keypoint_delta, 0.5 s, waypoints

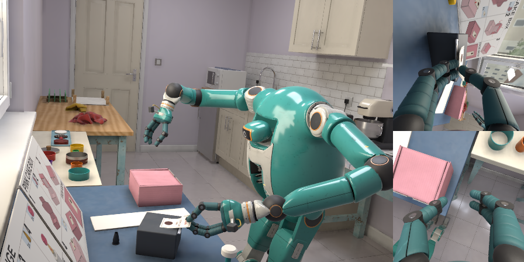R -148 386 1526, -30 90 -32, -68 4 73, 41, tips 0 -30 145, 12 29 147, -12 29 146. L 30 471 981, -95 30 10, -30 -95 4, 0, tips 0 9 145, 12 -7 146, -12 -6 147. Base. Camera 560, 2 21 98, 100 -9 0

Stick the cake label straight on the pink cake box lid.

R441506441530502498551523521t500500500i500500499m500500500 L486438540504514506510521505t500497499i500503499m500503498 B500500500
